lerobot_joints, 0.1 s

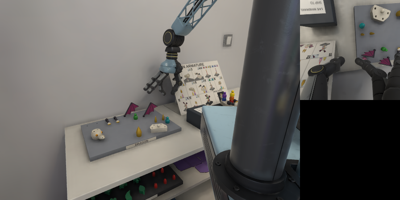R joints -4 42 34 100 -22 45 -73, 642 350 144, -5 9 -99, -49 87 10, 29, tips 0 -28 175, 30 124 157, 0 25 178, -30 124 157. Torso joints 516. Camera -233 291 409, 93 17 -34, 17 -98 -4
{"j1.pos": -4.2, "j2.pos": 41.7, "j3.pos": 33.7, "j4.pos": 100.4, "j5.pos": -22.4, "j6.pos": 45.1, "j7.pos": -72.5, "grip.pos": 19, "thumb_x.pos": 0.0, "thumb_y.pos": -27.5, "thumb_z.pos": 175.4, "index_x.pos": 30.3, "index_y.pos": 124.3, "index_z.pos": 157.2, "middle_x.pos": 0.0, "middle_y.pos": 25.2, "middle_z.pos": 177.9, "ring_x.pos": -30.3, "ring_y.pos": 124.5, "ring_z.pos": 157.0, "t1.pos": 516.2}

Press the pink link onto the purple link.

{"j1.pos": -9.7, "j2.pos": 45.2, "j3.pos": 32.6, "j4.pos": 96.0, "j5.pos": -23.4, "j6.pos": 45.6, "j7.pos": -69.2, "grip.pos": 19, "thumb_x.pos": 0.0, "thumb_y.pos": -27.7, "thumb_z.pos": 175.4, "index_x.pos": 30.3, "index_y.pos": 124.4, "index_z.pos": 157.1, "middle_x.pos": 0.0, "middle_y.pos": 24.9, "middle_z.pos": 177.3, "ring_x.pos": -30.3, "ring_y.pos": 124.5, "ring_z.pos": 156.9, "t1.pos": 516.2}
